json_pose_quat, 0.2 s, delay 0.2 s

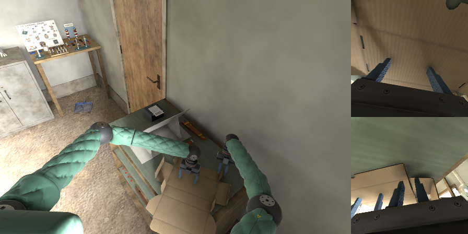R 910 -136 64, -50 -9 -86, 18 -98 0, 26. L 775 26 33, -21 -4 -98, 18 -98 0, 89. Base. Camera 166 -212 1135, 64 36 -68, 53 -85 4
{"right": {"position": [0.910, -0.136, 0.064], "rotation": [0.023, 0.961, 0.090, -0.260], "gripper": 0.026}, "left": {"position": [0.775, 0.026, 0.033], "rotation": [0.011, 0.990, 0.090, -0.106], "gripper": 0.089}, "base": [0.000, 0.000, 0.000]}

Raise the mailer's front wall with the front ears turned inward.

{"right": {"position": [0.901, -0.135, 0.052], "rotation": [0.023, 0.961, 0.089, -0.259]}, "left": {"position": [0.775, 0.026, 0.023], "rotation": [0.011, 0.990, 0.091, -0.105]}}
